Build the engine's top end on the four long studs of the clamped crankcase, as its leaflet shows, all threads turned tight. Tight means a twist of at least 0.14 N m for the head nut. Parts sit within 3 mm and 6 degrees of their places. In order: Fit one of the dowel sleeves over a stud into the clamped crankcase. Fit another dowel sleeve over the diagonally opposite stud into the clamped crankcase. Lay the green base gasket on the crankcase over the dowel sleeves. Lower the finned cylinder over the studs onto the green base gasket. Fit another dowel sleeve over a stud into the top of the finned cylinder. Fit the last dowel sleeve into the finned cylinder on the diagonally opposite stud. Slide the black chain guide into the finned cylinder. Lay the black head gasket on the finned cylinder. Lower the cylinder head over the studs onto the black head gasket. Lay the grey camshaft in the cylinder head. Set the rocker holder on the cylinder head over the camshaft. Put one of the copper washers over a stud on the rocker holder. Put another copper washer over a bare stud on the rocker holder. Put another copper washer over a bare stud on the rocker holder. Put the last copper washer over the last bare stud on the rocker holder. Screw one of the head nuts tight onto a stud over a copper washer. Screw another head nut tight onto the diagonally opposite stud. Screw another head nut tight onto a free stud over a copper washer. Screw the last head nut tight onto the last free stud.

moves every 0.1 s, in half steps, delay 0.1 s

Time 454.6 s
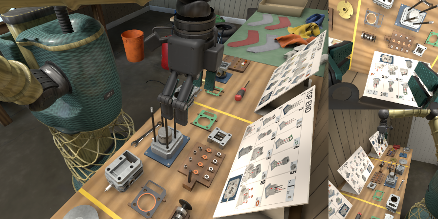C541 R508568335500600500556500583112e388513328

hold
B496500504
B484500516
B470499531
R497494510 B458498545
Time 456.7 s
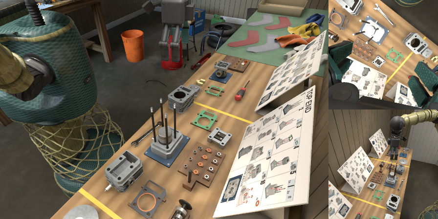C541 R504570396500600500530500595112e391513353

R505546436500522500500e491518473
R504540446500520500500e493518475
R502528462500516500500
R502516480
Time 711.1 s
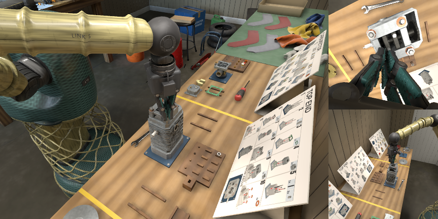C541 R494605370500600500598500520006e381527335

R500498502500608502500
R500498502498602502500e503454551
R500498502498574500500
R500498502500532500500
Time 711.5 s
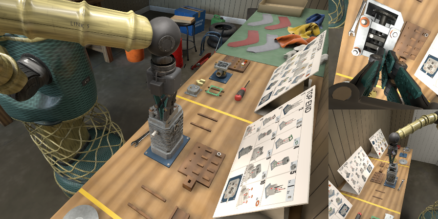C541 R494605370500600500584500445006e381517345

hold
R500498502500500500500
hold
R500498502500500500515
hold
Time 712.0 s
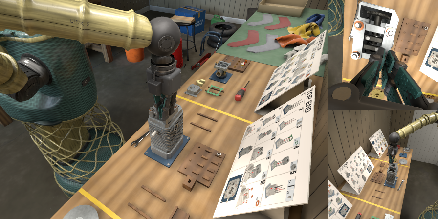C541 R494605370500600500579500439006e381515347

R500498502500498500500
R500500500500470500500
R500500500500432500500e500534464
R500502500500406500500
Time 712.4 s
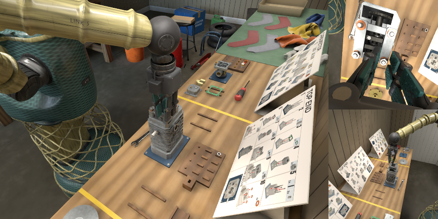C541 R494605370500600500585500447021e381516346

R500500500500394500500e501550450
R500500502500390500500
R500500500500388500500e505548456
R500500500500390500500
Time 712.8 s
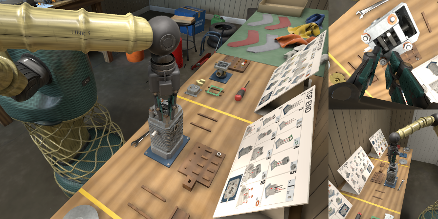C541 R494605370500600500598500521021e381526336

R500500500500392500500e505544466
R500500502500392500500
R500500502500394502500e509540475
R500500502500396500500
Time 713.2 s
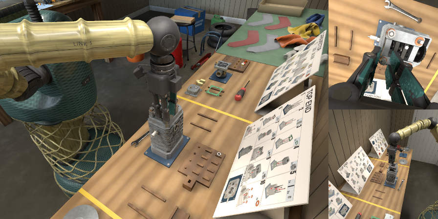C541 R494605370500600500550500587021e382535329

R502500500500394500500e506538477
R500500500500394500500
R500502500500394500500e508534481
R500500502500394500500
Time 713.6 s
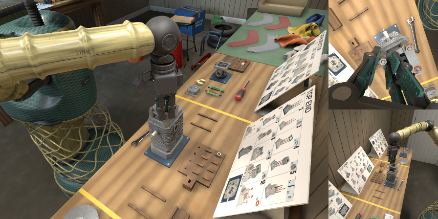C541 R494605370500600500472500596021e383543324

R500500502500394500500e508532485
R500500502500394500500
R500500502500396500500e509530487
R500498502500396500500
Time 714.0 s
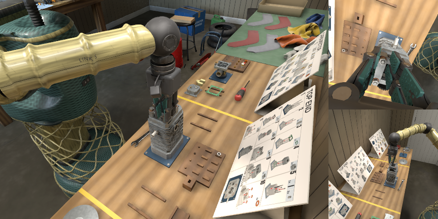C541 R494605370500600501411500545021e385550320

R500500502500398500500e507526489
R500500500500398500500
R500500500500398500500e507524491
R500500502500400500500
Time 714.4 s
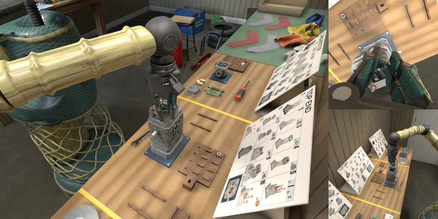C541 R494605370500600500405500469021e386556318

R500500502500400500500e507522493
R502500502500400500500
R502500500500400500500e509524493
R500498502500422500500
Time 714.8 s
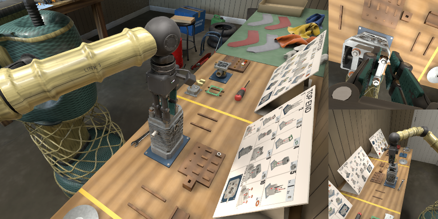C541 R494605370499600500453500412021e388560316

R500500502500464500500
R500500502500492500479
R500500502500502500500
R500500500500526500500
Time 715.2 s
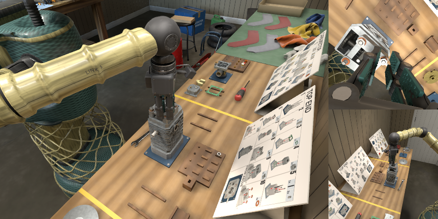C541 R494605370499600500487500401021e389563315

R500500500500564500500e496488504
R500500502500592500500
R500498502500600500500e495480508
R500498502500600500500
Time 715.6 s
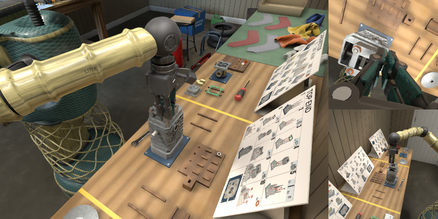C541 R494605370500600501447500415006e387560316

R500498502500602500500e495478508
R500498502500602500500
R500498502500602500500e495478510
R500500502500602502500
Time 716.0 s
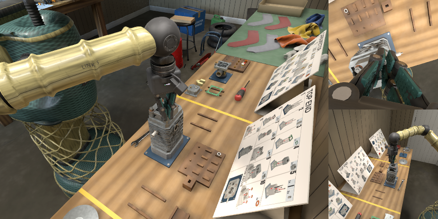C541 R494605370500600501403500476006e386555318

R500500502500602502500e495474512
R500500502500604500500
R500500502500606500500e495472514
R500500502500606502500
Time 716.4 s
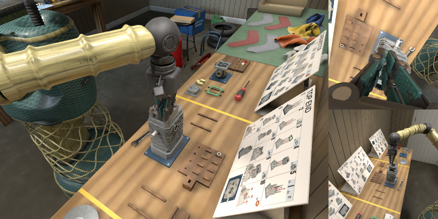C541 R494605370500600501415500552006e384549320

R500500502500606502500e496470518
R500500502500606500500
R500500502500606500500e496470518
R500500502500602500500
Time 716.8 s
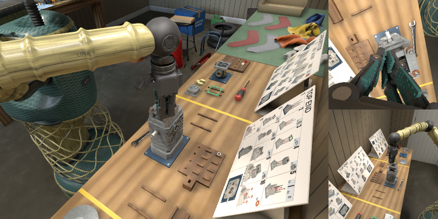C541 R494605370500600501479500598006e383543324

R500500502500598500500e496468522
R500500502500586502500
R500498502500574502500e500476518
R500498502500566502500
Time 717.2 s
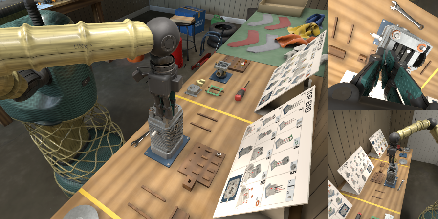C541 R494605370500600500550500587006e382536329

R500498502500566500500
R500498502500566500500e498476518
R500498502500566500500
R500498502500566500500e500474522
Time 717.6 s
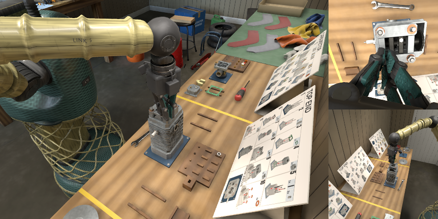C541 R494605370500600500586500551006e381530332

R500498502500568500500
R500498502500568500500e500474524
R500498502500564500500
R500498502500548500500
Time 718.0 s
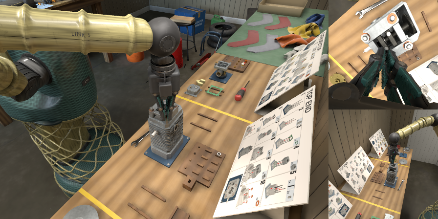C541 R494605370500600500600500503006e381524337

R500500502500494500500
hold
hold
hold
